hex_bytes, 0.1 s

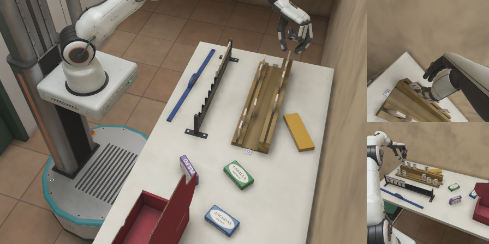R 400 971 1222, -3 93 -35, 94 -9 -32, 27, tips 21 42 177, 33 90 178, 9 91 178, -14 57 94, -30 55 84. Base. Camera 1118, -2 75 66, 100 2 0

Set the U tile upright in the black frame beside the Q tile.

800800800800800800CDD800800800800800800800800800800800800800800800800800800
